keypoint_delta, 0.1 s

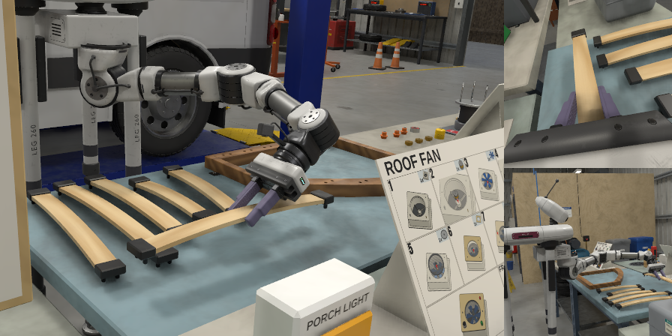R 11 395 944, -60 60 -52, -65 1 76, 38. Base. Camera 479, 2 31 95, 100 -6 0

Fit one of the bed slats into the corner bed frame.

R500500500494500508507500493 B492503500
